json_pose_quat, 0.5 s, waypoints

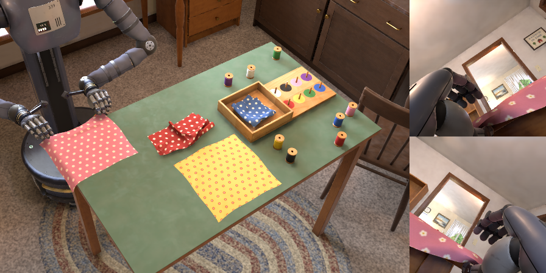R 448 -200 9, 93 12 -34, 33 4 94, 45, tips 15 17 125, 21 79 126, 4 76 126, -13 76 121, -28 79 109. L 450 9 8, 93 -14 -35, -34 5 -94, 44, tips 15 -18 124, 21 -76 125, 4 -77 125, -13 -76 122, -28 -78 109. Base. Camera 1647 -448 1310, -51 42 -75, 60 80 4
{"right": {"position": [0.448, -0.200, 0.009], "rotation": [0.380, 0.539, 0.615, 0.433], "gripper": 0.045, "thumb": [0.015, 0.017, 0.125], "index": [0.021, 0.079, 0.126], "middle": [0.004, 0.076, 0.126], "ring": [-0.013, 0.076, 0.121], "little": [-0.028, 0.079, 0.109]}, "left": {"position": [0.450, 0.009, 0.008], "rotation": [0.374, -0.534, 0.623, -0.433], "gripper": 0.044, "thumb": [0.015, -0.018, 0.124], "index": [0.021, -0.076, 0.125], "middle": [0.004, -0.077, 0.125], "ring": [-0.013, -0.076, 0.122], "little": [-0.028, -0.078, 0.109]}, "base": [0.000, 0.000, 0.000]}

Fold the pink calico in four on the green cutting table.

{"right": {"position": [0.447, -0.200, 0.018], "rotation": [0.377, 0.541, 0.616, 0.431], "gripper": 0.025, "thumb": [0.016, 0.033, 0.122], "index": [0.021, 0.067, 0.124], "middle": [0.004, 0.068, 0.124], "ring": [-0.013, 0.067, 0.121], "little": [-0.028, 0.068, 0.109]}, "left": {"position": [0.449, 0.008, 0.017], "rotation": [0.372, -0.534, 0.623, -0.433], "gripper": 0.029, "thumb": [0.015, -0.026, 0.125], "index": [0.021, -0.068, 0.125], "middle": [0.004, -0.070, 0.125], "ring": [-0.013, -0.068, 0.122], "little": [-0.028, -0.070, 0.109]}}
